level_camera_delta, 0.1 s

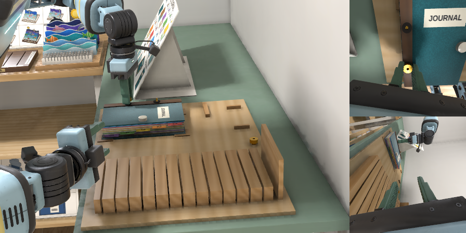R -176 484 1064, 31 8 95, -9 -99 11, 45. L -161 564 1508, 0 100 0, -20 0 -98, 19. Base. Camera 628, -2 38 92, 100 5 0

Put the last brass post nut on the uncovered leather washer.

R500500500 L500499500500552500515 B500500500
